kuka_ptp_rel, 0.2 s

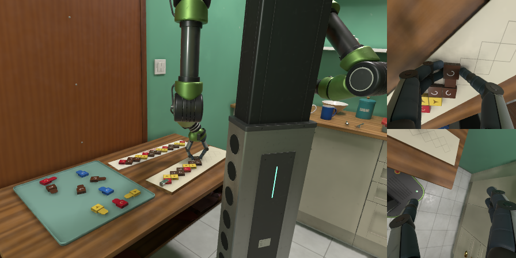R joints -8 -56 141 19 -85 30, 202 -179 215, 56 0 -83, 72 -49 48, 126, tips 0 -75 146, 12 74 147, -12 74 147. L joints -14 -12 89 41 -77 85, 348 83 33, 0 0 -100, -15 -99 0, 28, tips 0 23 145, 12 -22 146, -12 -22 146. Torso joints 799. Base. Camera -775 474 570, 90 -30 -31, -30 -95 5

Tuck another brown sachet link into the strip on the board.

L: PTP_REL {A1 -0.13, A2 -1.44, A3 1.31, A4 0.03, A5 0.18, A6 0.01}
L: GRIP(13.8)
